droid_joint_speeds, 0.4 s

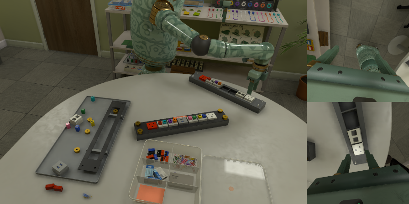R joints 86 45 -78 64 -134 105 -165, 605 -382 93, -1 -1 -100, 51 86 -1, 44. L joints 106 65 -83 119 139 -122 97, 435 293 234, 0 0 -100, 0 -100 0, 110. Torso joints 255. Base. Camera 350 -1464 763, -18 77 -61, 97 24 1

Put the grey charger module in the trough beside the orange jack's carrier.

[0.00, 0.02, 0.01, 0.02, 0.00, 0.00, 0.01, 0.60, 0.01, 0.00, 0.00, 0.02, 0.01, 0.00, 0.02, 0.00, 0.000, -0.010, -0.006, -0.012]
